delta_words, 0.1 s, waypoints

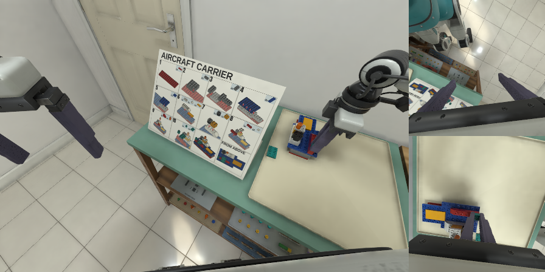R 361 422 309, 0 100 0, -48 0 -88, 15. L -274 252 169, 0 100 0, -100 0 -9, 128. Base. Camera 496, 0 77 64, 100 0 0

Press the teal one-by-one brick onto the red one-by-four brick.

R tipaway 0 open 40 L right 0 B500500500
